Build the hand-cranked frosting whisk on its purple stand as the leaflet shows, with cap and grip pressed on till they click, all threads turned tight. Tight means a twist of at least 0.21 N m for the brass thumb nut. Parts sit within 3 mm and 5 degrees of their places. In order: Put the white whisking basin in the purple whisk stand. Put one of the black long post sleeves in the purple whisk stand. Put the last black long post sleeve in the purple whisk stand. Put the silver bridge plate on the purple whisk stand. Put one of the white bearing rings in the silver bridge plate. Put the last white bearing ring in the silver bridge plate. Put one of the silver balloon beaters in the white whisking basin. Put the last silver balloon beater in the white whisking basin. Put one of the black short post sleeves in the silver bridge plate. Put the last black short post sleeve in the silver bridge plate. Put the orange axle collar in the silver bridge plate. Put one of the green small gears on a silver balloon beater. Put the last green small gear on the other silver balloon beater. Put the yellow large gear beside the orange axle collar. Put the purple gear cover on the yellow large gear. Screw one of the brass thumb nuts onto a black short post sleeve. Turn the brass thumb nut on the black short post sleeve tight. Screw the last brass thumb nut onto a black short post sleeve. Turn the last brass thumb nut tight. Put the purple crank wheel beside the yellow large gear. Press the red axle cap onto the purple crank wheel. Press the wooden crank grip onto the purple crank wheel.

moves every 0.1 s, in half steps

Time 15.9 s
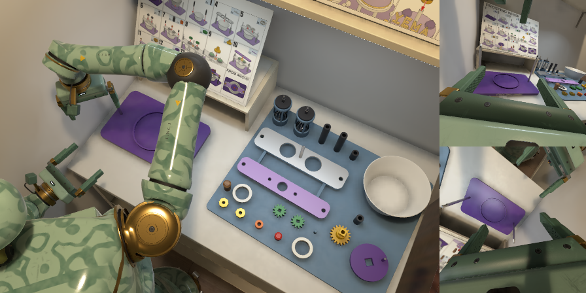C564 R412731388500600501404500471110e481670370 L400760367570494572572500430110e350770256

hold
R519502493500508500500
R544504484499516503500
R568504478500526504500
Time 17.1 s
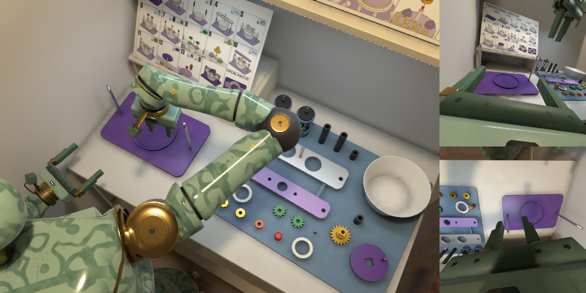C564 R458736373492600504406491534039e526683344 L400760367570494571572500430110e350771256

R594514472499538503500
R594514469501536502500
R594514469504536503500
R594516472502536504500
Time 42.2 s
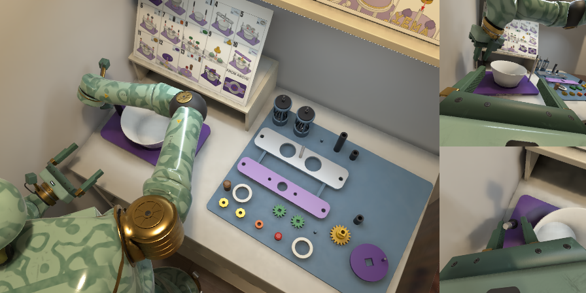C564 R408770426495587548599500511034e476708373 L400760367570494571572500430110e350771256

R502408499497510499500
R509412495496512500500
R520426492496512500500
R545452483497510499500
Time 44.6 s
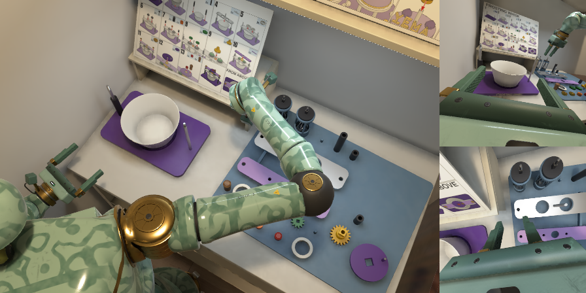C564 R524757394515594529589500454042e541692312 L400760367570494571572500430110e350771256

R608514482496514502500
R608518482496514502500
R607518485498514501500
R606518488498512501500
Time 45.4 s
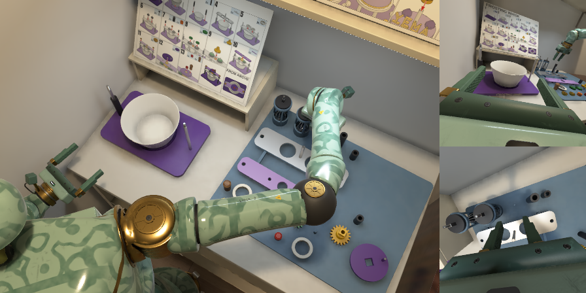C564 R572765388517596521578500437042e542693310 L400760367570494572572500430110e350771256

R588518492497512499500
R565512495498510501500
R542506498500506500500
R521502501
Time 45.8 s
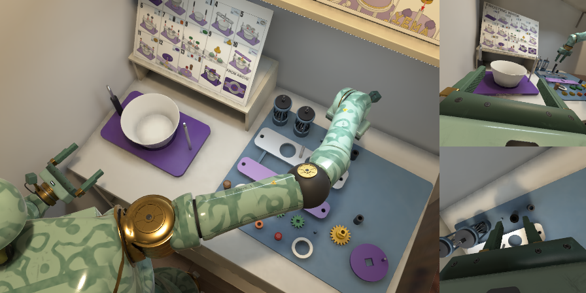C564 R587768387517597519573500432042e540695318 L400760367570494572572500430110e350771256

hold
hold
hold
hold
R497500499
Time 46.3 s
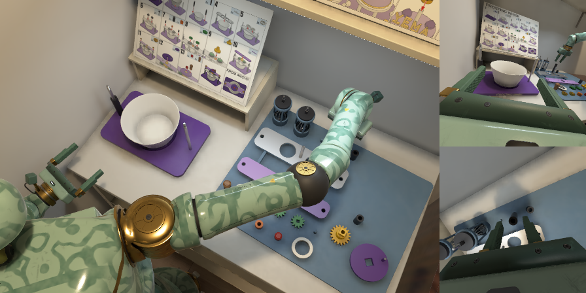C564 R588769387518597519573500432042e539695319 L400760367570494572572500430110e350771256

R497502499
hold
R498500501
hold
hold
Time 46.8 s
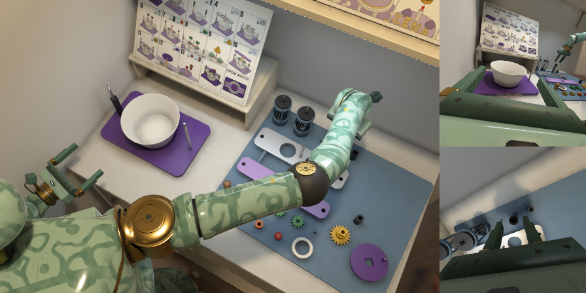C564 R587769387518597519573500431042e539695319 L400760367570494572572500430110e350771256

R500518500
R501536502
R501538502
R503530501499500498500
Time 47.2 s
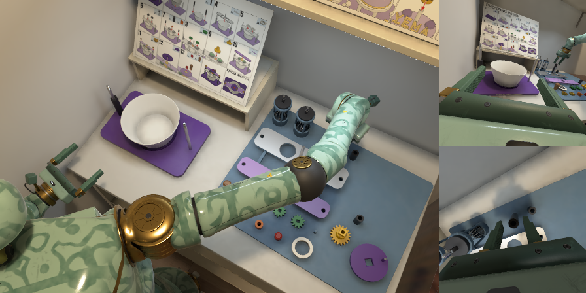C564 R587775388518597519573500432042e538696322 L400760367570494572572500430110e350771256

R502516499
hold
hold
hold
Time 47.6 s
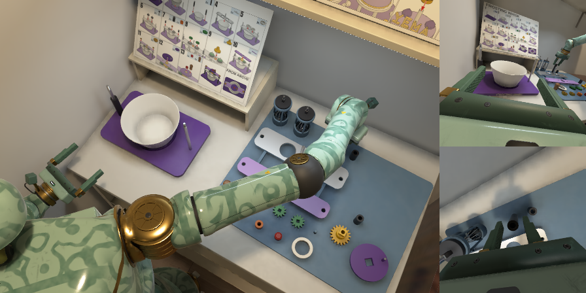C564 R588777388519597518573499432042e538696324 L400760367570494572572500430110e350771256

R499498498500500500460
R499498498500500500460
R500498500500500500478
hold
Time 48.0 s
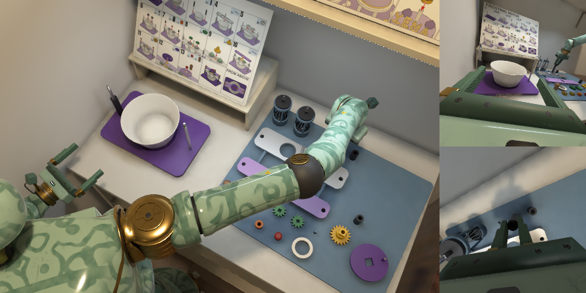C564 R588777388519597518573499432021e538696323 L400760367570494572572500430110e350771256

R500496500
R497478499
R493456499
R468444499501500502500
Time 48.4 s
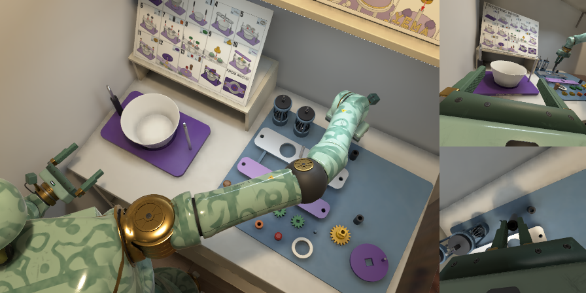C564 R586771388519597518573499432021e539695321 L400760367570494571572500430110e350771256

R439442500
R420444501
R408450500e509496457
R402456501
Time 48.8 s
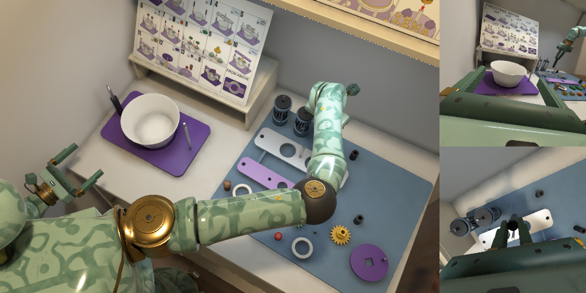C564 R568759388519596519573499431021e542693309 L400760367570494571572500430110e350771256

R402458501
R402460501
R402460501
R399462501
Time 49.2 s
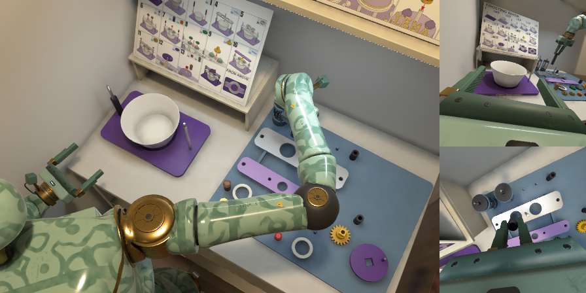C564 R547750388519596519573500431021e542691306 L400760367570494572572500430110e350771256

R399464501e498502514
R399466501e497506524
R398468503
R397470501498498501500
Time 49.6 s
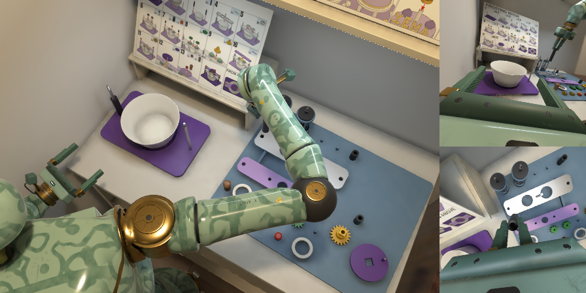C564 R525742389519596520573500431021e542691310 L400760367570494572572500430110e350771256

R396470500
R397470501
R395472502
R395474502
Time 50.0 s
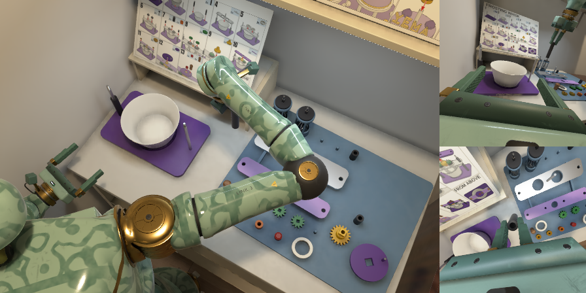C564 R503736389519596520573500432021e539691321 L400760367570494572572500430110e350771256

R397472501
R399472501
R400476502
R404482502e454492576
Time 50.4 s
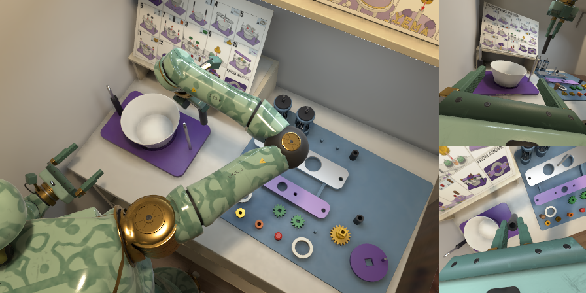C564 R481730390518596519573500432021e531692338 L400760367570494572572500430110e350771256

R415492501
R439498500
R462506500
R484506499
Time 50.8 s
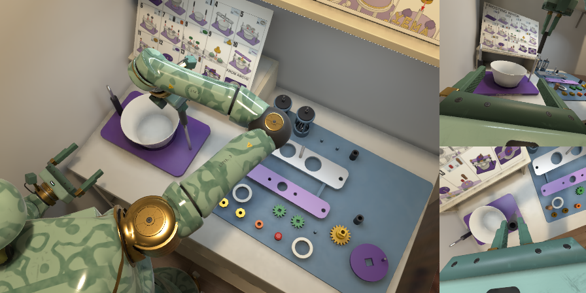C564 R469731390518596519573500432021e523691349 L400760367570494572572500430110e350771256

R496500500
hold
hold
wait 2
R502500499
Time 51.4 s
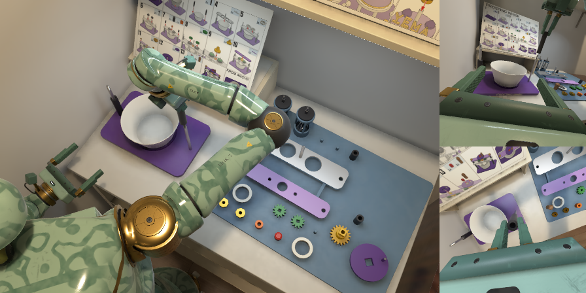C564 R468730390518596519573500432021e523691349 L400760367570494572572500430110e350771256

hold
R501498497
hold
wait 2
R501506502
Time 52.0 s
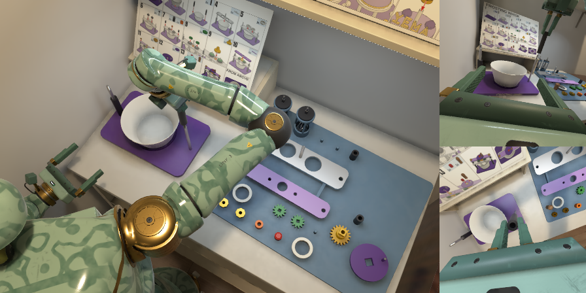C564 R469730390518596519573500432021e523691349 L400760367570494572572500430110e350771256

R501512502
R500516500
R499518498
R500524500
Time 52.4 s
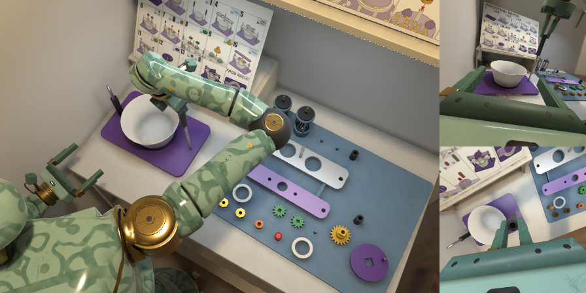C564 R469734390518596519573500432021e523692349 L400760367570494572572500430110e350771256

R502528499
R502532499
R499536498
R499552498
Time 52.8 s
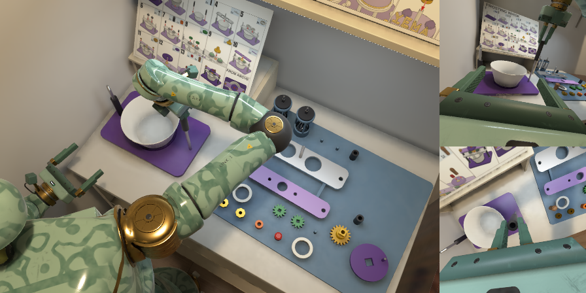C564 R469741390518596519573500432021e523695348 L400760367570494572572500430110e350771256

R499568498
R500578500
R500580500
R501580497
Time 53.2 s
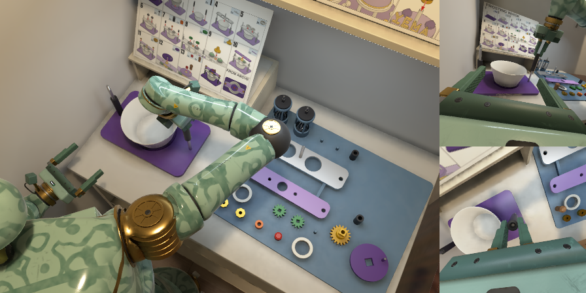C564 R469758390518596519573500432021e523701348 L400760367570494572572500430110e350771256

R499576498
R500564500
R500548500
R501532497
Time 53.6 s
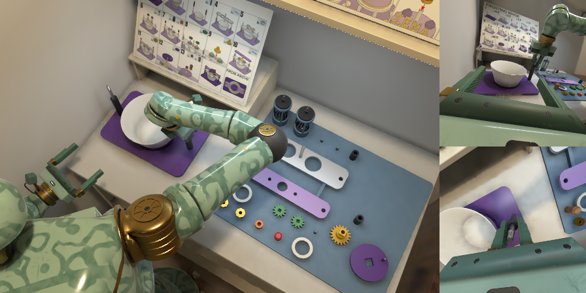C564 R469773390518596519573500432021e522707348 L400760367570494572572500430110e350771256

R501518497
R500508500
hold
hold
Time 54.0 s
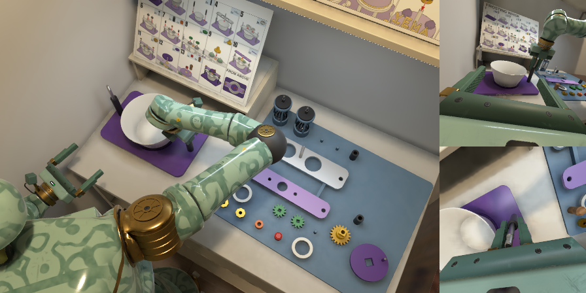C564 R469775390518596519573500432021e522708348 L400760367570494572572500430110e350771256

R500500500500502500513
hold
hold
hold
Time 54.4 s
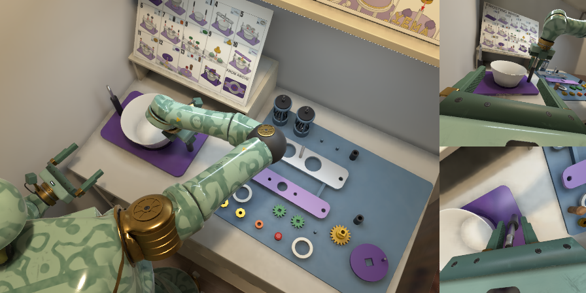C564 R469775390518596519573500431034e522708348 L400760367570494572572500430110e350771256

R499486498500498500500
R499464498500494500500
R500442500498486501500
R498424501496476502500
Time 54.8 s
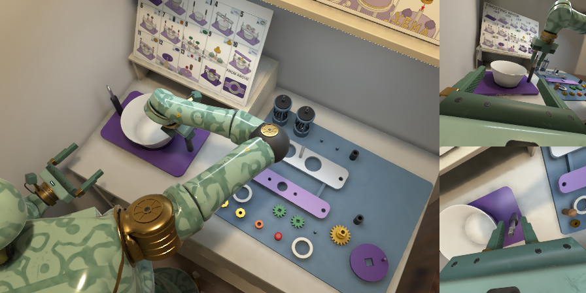C564 R469766390516597520578500437034e523705347 L400760367570494571572500430110e350771256

R500416500497468504500
R508420498495464503500
R529436494495464503500
R554458492495464503500
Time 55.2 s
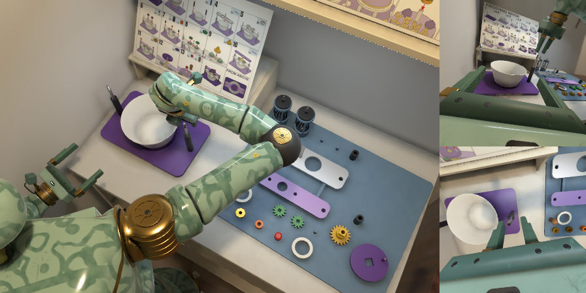C564 R473750390509598520592500461034e528698342 L399760367570494571572500430110e350771256

R575480488495464503540
R587498486494464501540
R587512486494464501540
R583518486494462501528
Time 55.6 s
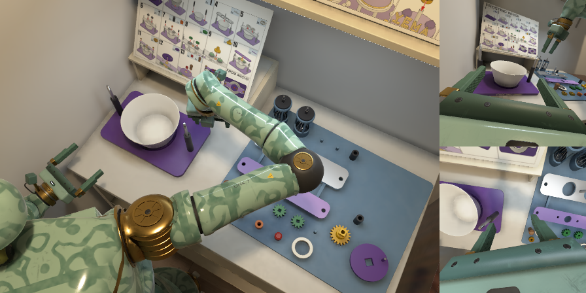C564 R492751387502599517599500488090e537693325 L400760367570494571572500430110e350771256

R581522487496462500500
R583528486496464500500
R585530485495464498500
R585530485495464498500
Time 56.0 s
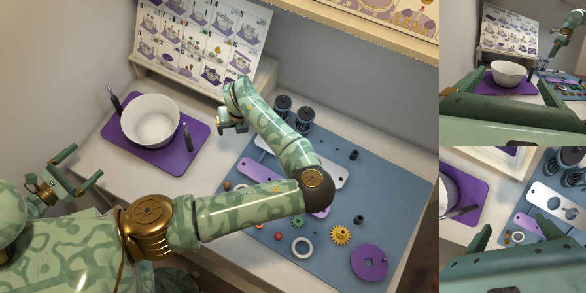C564 R510757384499599512599499516095e541689314 L400760367570494571572500430110e350771256

R586530487495464498500e506498472
R586530487495464498500
R585530485496464497500
R587530484496464497500
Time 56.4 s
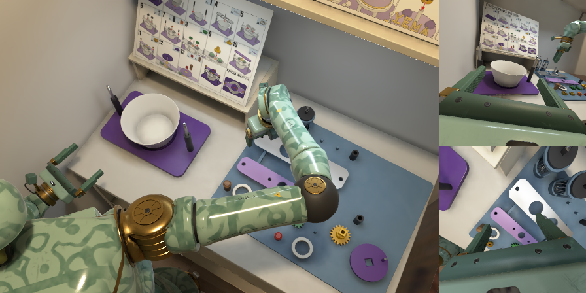C564 R529764381497600508590500543095e542688309 L400760367570494572572500430110e350770256

R583532486495462496500
R581538487495462496500
R578544489495464496500
R573550489495464496500
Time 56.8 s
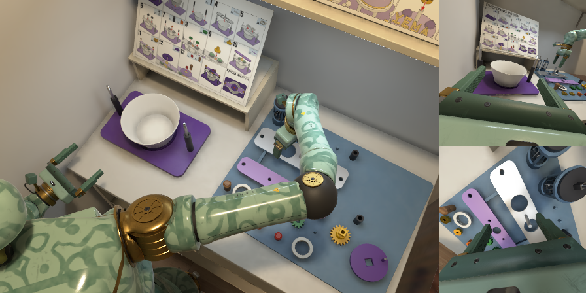C564 R547773378498600503575500566095e541688310 L400760367570494572572500430110e350770256

R566554488497464495500
R558556490497466495500
R546548494498474496500
R531534495498482496500
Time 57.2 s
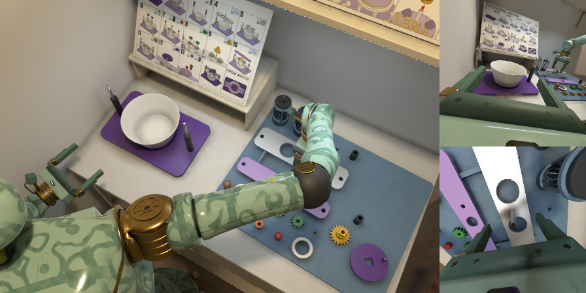C564 R559785376500600500558500582094e540692317 L400760367570495572572500430110e350770256

R516520496499488498500
hold
R500500500
R500498500
hold
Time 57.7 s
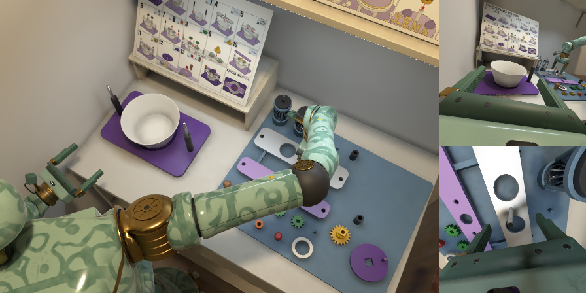C564 R560786376500600500555500584094e540693318 L400760367570494572572500430110e350770256

R500506500501500497500
R501520502
R501530502
R501532502
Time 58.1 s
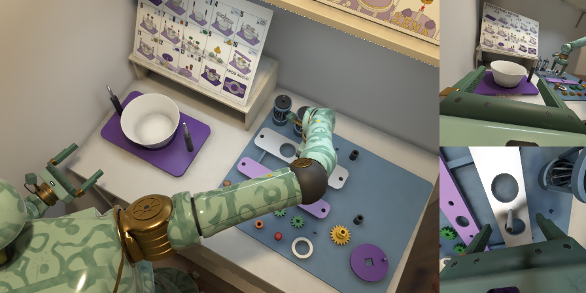C564 R561790376501600500555499584094e539694321 L400760367570494572572500430110e350770256

R500528500
R499524498
R499514498
R500506500
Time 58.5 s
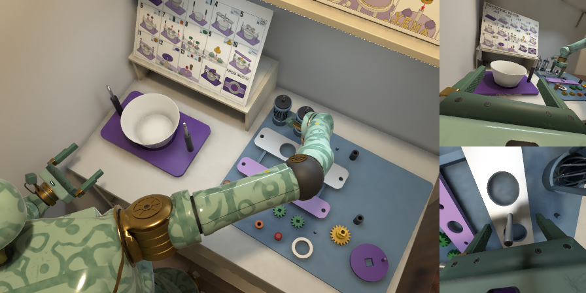C564 R561796376501600500555499584094e538697323 L400760367570494572572500430110e350770256

R500500500
hold
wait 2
R500500500500500500460
R500500500500500500460
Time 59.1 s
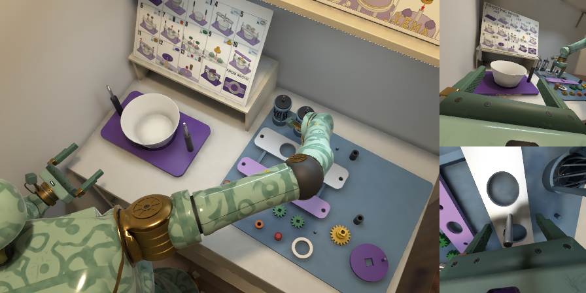C564 R561796376501600500555499584083e538697323 L400760367570494572572500430110e350770256

R499498498500500500460
R500498500500500500490
R500486500502500499490
R497462499502500499490
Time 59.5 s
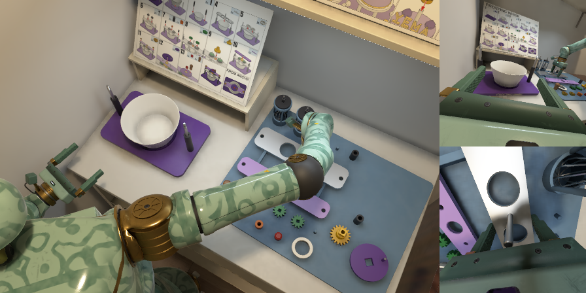C564 R561795376502600500555499584075e538696323 L400760367570494572572500430110e350770256

R488434499500500500500
R479410499
R472394499e514472448
R468388499501498502500e511478452
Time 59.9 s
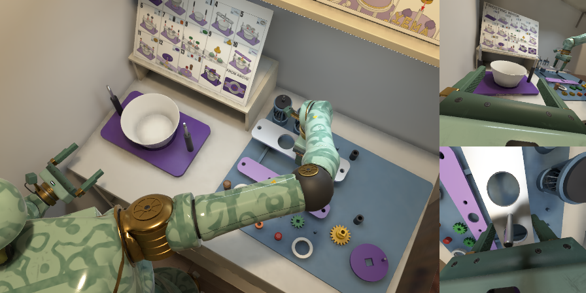C564 R557777376502600500554499584075e541690313 L400760367570494572572500430110e350770256

R462392500
R455396501
R438414503499500503500
R414442508499498503500
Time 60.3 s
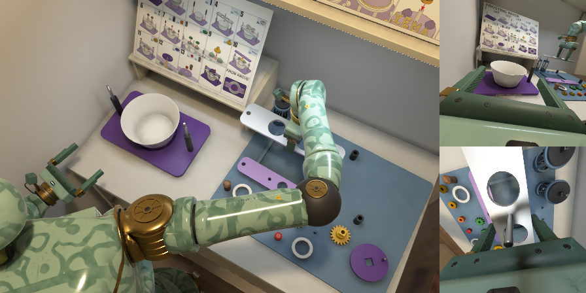C564 R547756376502600500554499584075e542685306 L400760367570494572572500430110e350770256

R397464510
R391474511
R389480512e497514529
R388484515501498502500e495522539
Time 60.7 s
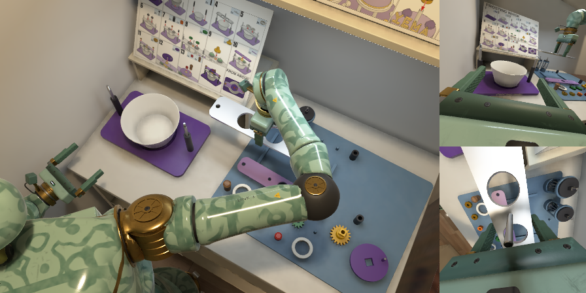C564 R527751379502600500553499585075e541686310 L400760367570494572572500430110e350771256

R388486518501496502500
R388488520
R391490520
R391492525499498503500
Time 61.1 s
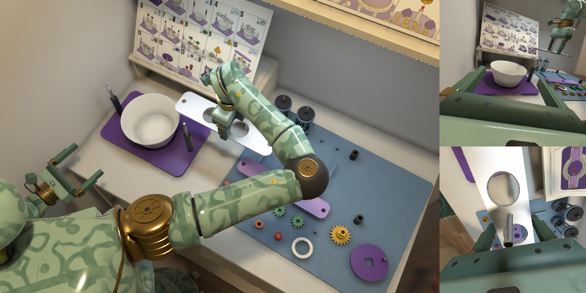C564 R500748384502600501552498585075e538691323 L400760367570494572572500430110e350771256

R393494528
R394494530501498502500
R393496533
R395496536501496502500e439520583
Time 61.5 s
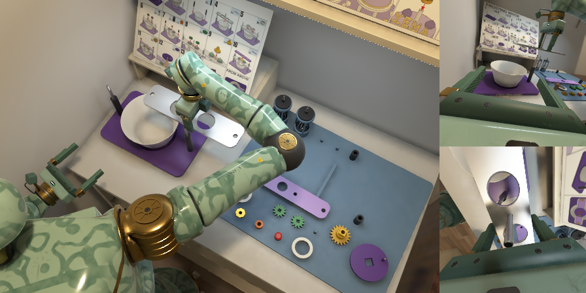C564 R476748391502600500552499585075e528699342 L400760367570494572572500430110e350771256

R396498538
R399498539
R403504539
R410510540
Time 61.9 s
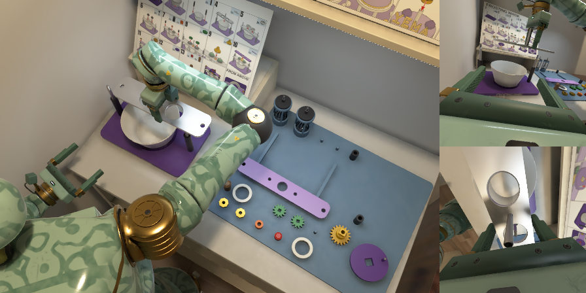C564 R454749399502600500551499586075e512702358 L400760367570494572572500430110e350770256

R429514532503498501500
R455514521
R477510512
R493504504
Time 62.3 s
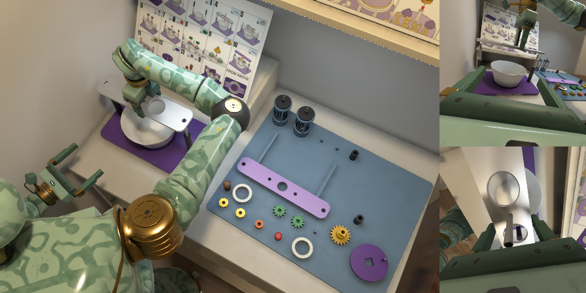C564 R442752405502600501550499586075e502704365 L400760367570494572572500430110e350770256

hold
hold
hold
R500502500501500502500
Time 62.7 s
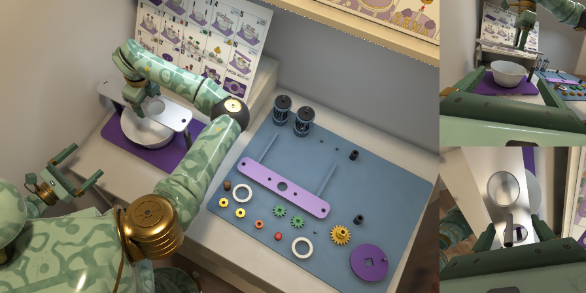C564 R442753405501600501550498587075e502704365 L400760367570494572572500430110e350770256

R500508500
R500510500
R499512498
R501516497
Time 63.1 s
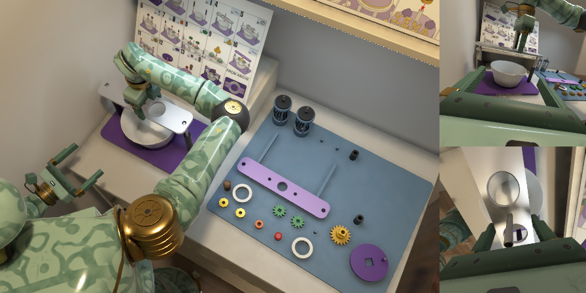C564 R442756405501600501550499586075e502706364 L400760367570494572572500430110e350770256

R501518497
R500518500
R499518498
R499524498
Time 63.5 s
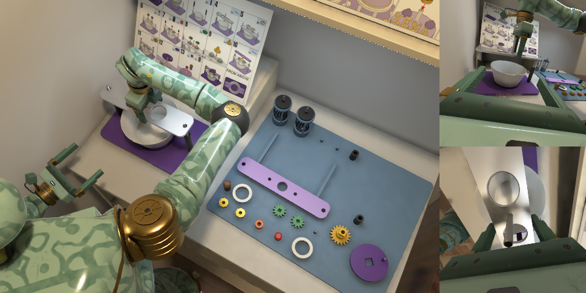C564 R442761405501600501550498587075e502708364 L400760367570494572572500430110e350770256

R500534500
R500538500
R499536498
R499528498
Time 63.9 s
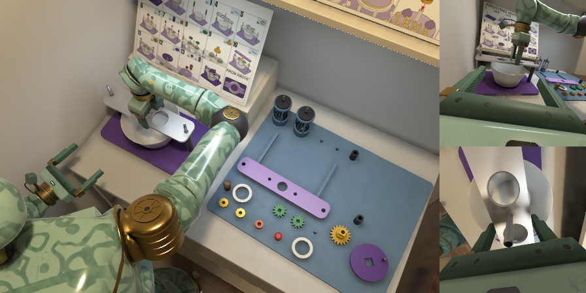C564 R442770405501600501550499587075e501713363 L400760367570494572572500430110e350771256

R502518499
hold
hold
R499498498
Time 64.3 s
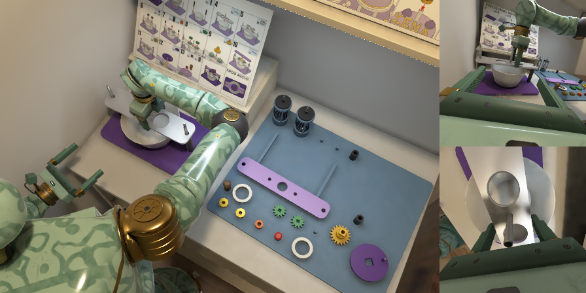C564 R442772405501600501550499587075e501714363 L400760367570494572572500430110e350770256

hold
R499500498500500500513
hold
hold
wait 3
